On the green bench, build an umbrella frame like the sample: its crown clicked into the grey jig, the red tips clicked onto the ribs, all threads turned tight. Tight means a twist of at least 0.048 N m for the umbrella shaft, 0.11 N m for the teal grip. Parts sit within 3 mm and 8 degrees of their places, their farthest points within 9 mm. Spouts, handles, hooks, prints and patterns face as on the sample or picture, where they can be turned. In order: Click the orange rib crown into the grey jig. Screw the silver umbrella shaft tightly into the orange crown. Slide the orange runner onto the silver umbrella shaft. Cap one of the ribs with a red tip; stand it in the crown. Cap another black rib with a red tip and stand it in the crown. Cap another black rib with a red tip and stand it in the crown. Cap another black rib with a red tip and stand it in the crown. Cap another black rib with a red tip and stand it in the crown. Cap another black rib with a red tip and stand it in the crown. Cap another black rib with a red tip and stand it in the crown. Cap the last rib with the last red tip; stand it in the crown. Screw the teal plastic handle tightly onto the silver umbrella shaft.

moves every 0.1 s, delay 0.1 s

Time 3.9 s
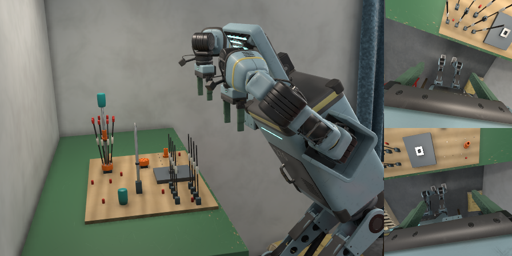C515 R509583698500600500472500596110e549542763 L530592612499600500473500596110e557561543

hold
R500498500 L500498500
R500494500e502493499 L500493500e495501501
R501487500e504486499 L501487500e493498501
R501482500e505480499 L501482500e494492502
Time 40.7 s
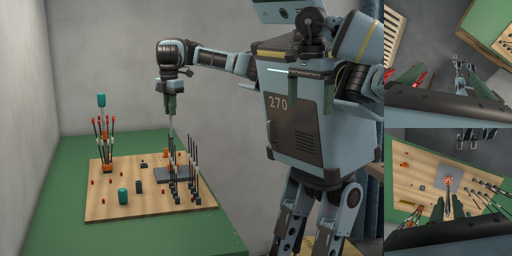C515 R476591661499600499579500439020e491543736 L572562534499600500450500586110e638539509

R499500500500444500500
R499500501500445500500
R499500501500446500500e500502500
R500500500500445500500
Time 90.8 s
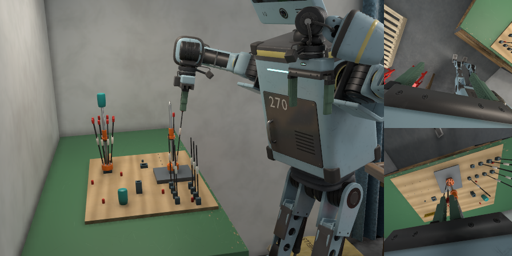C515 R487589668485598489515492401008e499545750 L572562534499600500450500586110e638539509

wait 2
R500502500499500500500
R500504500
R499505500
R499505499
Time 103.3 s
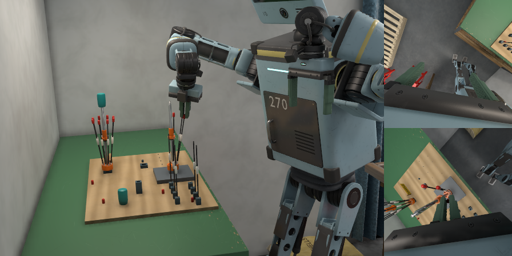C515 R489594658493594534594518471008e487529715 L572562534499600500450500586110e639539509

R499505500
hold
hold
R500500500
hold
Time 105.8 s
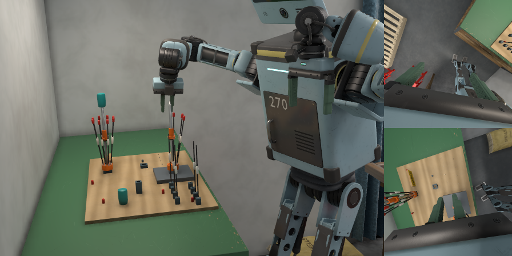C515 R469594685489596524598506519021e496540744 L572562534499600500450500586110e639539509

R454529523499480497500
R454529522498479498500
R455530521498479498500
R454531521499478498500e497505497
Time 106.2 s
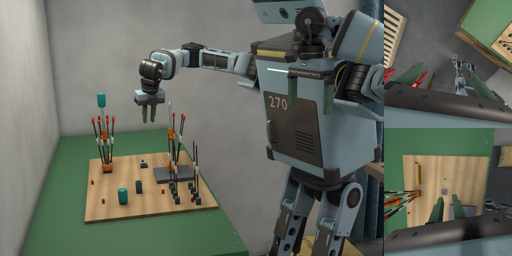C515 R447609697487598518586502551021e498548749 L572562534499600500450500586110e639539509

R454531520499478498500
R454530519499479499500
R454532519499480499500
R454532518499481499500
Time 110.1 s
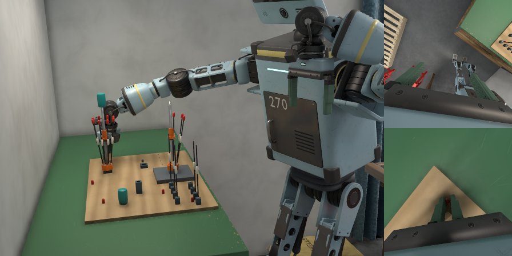C515 R402650717484598507541501591009e484572718 L572562534499600500450500586110e639539509

hold
R500498500
R502490499
R504481498
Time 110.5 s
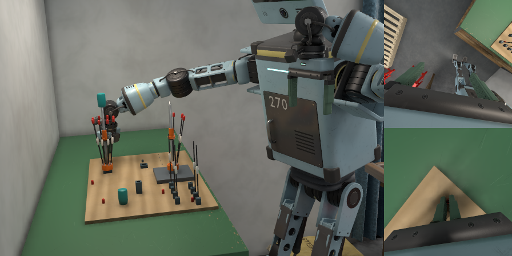C515 R402648717484598507541501591008e484570720 L571562534499600500450500586110e638539509

R505478498
R506480498500500500500
R510478496e505479519
R515472494
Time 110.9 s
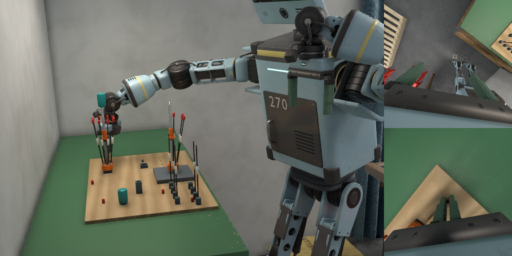C515 R405639716484598507541501591008e486561728 L571562534499600500450500586110e638539509

R524465489
R532461485
R536461480
R537462475
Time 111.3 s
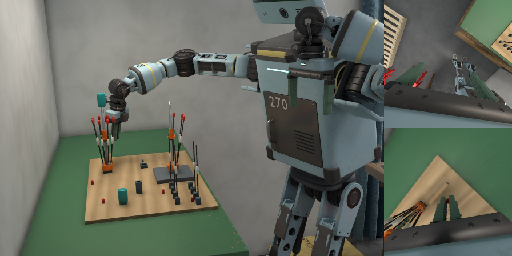C515 R418623709483598506541501591008e493552742 L572562534499600500450500586110e639539509

R537466468
R536470462
R534474457e499487496
R532476455e496484490
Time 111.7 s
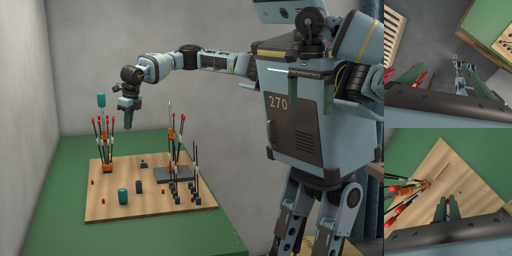C515 R433609693484598506542501591008e495547745 L572562534499600500450500586110e638539509

R532478453
R531479452
R531482452
R530482451
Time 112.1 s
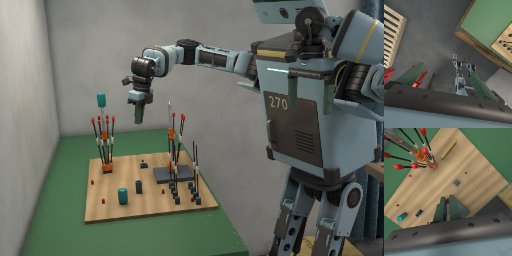C515 R445601675484599506541501591008e493542739 L572562534499600500450500586110e638539509

R531484451e490483470
R532487451e491482466
R533491452
R534494452
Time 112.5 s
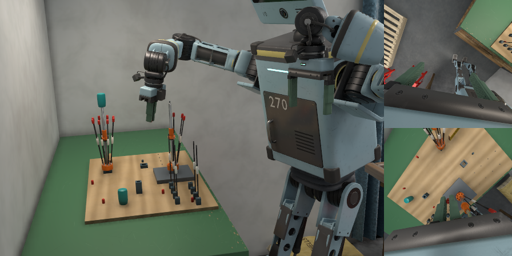C515 R461594651484599506541501591008e487534722 L572562534499600500450500586110e639539509

R536499452
R536499452e496489456
R537499452e499488454
R536500453
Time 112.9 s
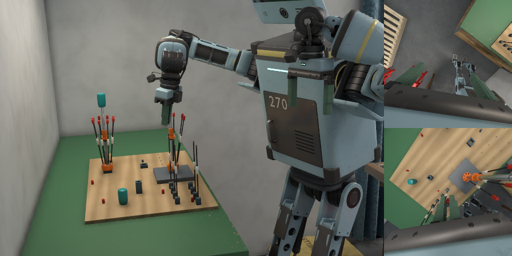C515 R474593633485599506541501591008e485531708 L571562534499600500450500586110e639539509

R537501453
R536500454
R532501460
R525502467e509497465
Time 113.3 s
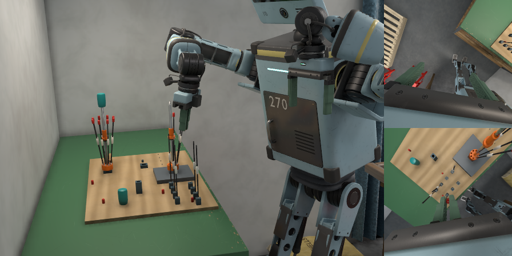C515 R492594611485599506541500591008e487528682 L572562534499600500450500586110e638539509

R515506480
R507509491
R502508498
hold
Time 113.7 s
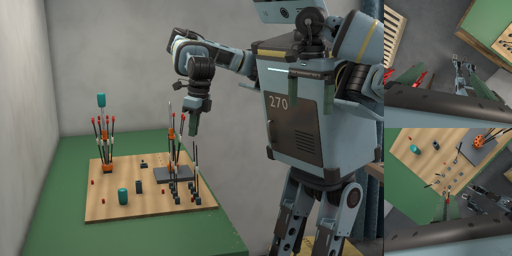C515 R496596605485599506541501591008e489529676 L572562534499600500450500586110e639539509

hold
hold
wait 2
R500503500
R500506501
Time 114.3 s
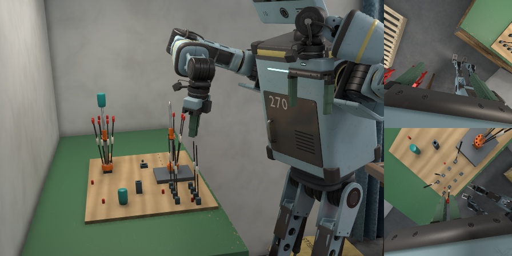C515 R496597605485599506541501591008e489529676 L572562534499600500450500586110e639539509

R500507501
R499507500
R500508500
R500509500
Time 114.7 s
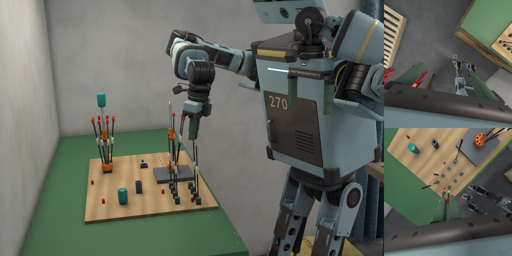C515 R496600605485599506541501591008e488531675 L572562534499600500450500586110e639539509

R500509500
R500510500500500500500
R500509500
hold
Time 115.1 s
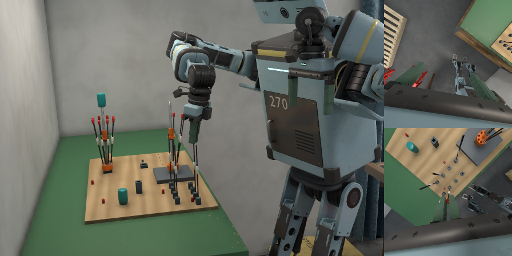C515 R496602605485599505541501591008e488532675 L572562534499600500450500586110e639539509

hold
R500494501
R500483501
R499475502
R498476506
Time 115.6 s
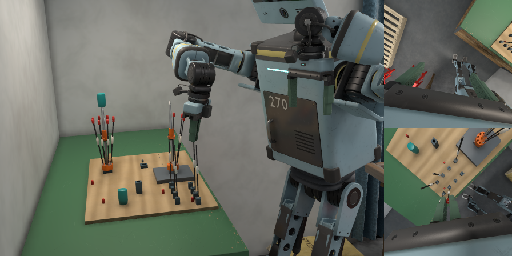C515 R496599605485599506541501591008e488530675 L571562534499600500450500586110e638539509

R495482518502501501500
R491488532503503502500e499488525
R486490546505504504500
R483489555506505505500
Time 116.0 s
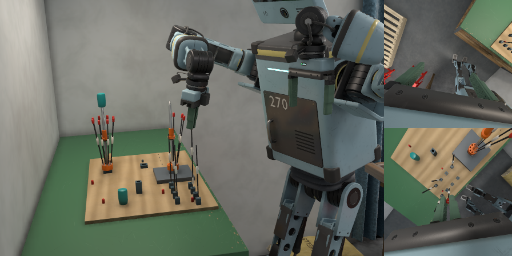C515 R494591613483598508543500590008e488526683 L572562534499600500450500586110e639539509

R482491559507506505500
R483493558507506505500
R485496550506504504500e503497539
R488499540504503503500
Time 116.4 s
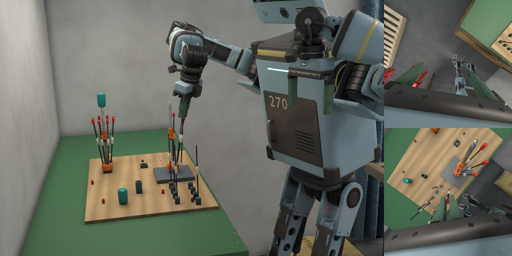C515 R487587637477596518550496586008e488523702 L572562534499600500450500586110e639539509

R492504524
R496509511
R498507504501500500500
hold
